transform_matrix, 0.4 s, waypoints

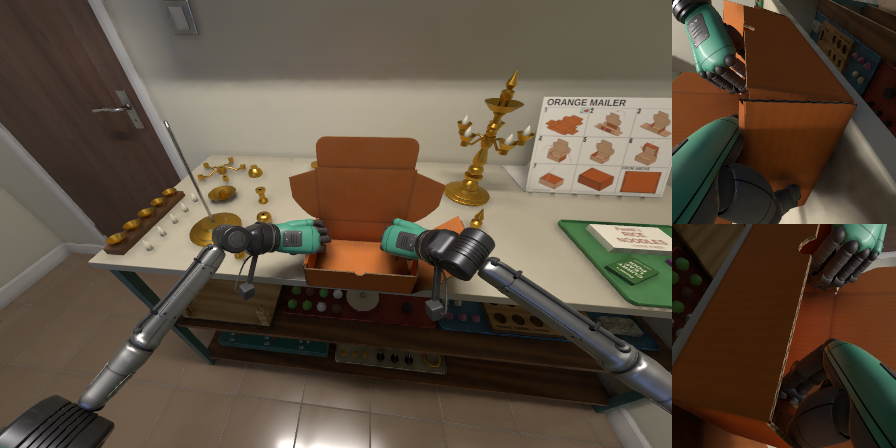R 557 -93 864, 66 -21 -72, 30 96 -1, 2, tips 15 38 124, 21 57 126, 5 53 125, -13 52 121, -28 52 109. L 557 117 852, 70 -10 -71, 1 99 -13, 4, tips 17 -38 123, 21 -56 124, 4 -58 124, -12 -59 122, -27 -61 109. Base. Head 7 33. Camera 150 10 1287, 74 10 -66, 11 -99 -2
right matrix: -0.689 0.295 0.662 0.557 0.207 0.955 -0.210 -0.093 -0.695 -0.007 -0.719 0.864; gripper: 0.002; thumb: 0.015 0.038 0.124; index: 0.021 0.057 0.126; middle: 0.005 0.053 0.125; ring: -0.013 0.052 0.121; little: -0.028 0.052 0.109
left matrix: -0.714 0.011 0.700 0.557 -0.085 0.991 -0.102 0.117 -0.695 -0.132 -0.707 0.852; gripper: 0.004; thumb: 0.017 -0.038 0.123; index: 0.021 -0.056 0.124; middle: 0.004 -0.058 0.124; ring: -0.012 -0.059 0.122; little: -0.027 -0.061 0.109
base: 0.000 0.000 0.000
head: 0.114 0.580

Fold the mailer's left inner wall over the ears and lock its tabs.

right matrix: -0.751 0.137 0.646 0.548 0.100 0.991 -0.094 -0.116 -0.653 -0.006 -0.758 0.875; gripper: 0.034; thumb: 0.015 0.016 0.123; index: 0.021 0.073 0.126; middle: 0.005 0.068 0.124; ring: -0.013 0.072 0.121; little: -0.028 0.072 0.109
left matrix: -0.703 0.013 0.711 0.558 -0.092 0.990 -0.110 0.117 -0.705 -0.143 -0.695 0.848; gripper: 0.000; thumb: 0.020 -0.060 0.113; index: 0.021 -0.049 0.122; middle: 0.005 -0.047 0.118; ring: -0.012 -0.054 0.120; little: -0.026 -0.059 0.108
